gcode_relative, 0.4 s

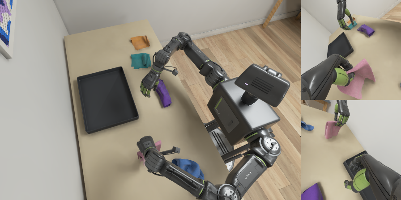R 411 -283 950, -1 0 -100, 87 49 0, 40, tips 15 19 124, 21 74 125, 4 74 125, -12 75 122, -27 77 110. L 530 20 928, 0 -2 -100, 0 100 -2, 0, tips 17 -44 122, 21 -60 125, 4 -59 125, -13 -56 122, -27 -57 110. Base. Camera 618 275 1835, -18 -49 -85, -94 33 0

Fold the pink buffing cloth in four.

T1 G91 G1 X0.0 Y0.0 Z0.0 A0.0 B0.0 C0.0 S39.7
T2 G91 G1 X-2.5 Y1.4 Z1.9 A0.1 B0.1 C-3.5 S0.0
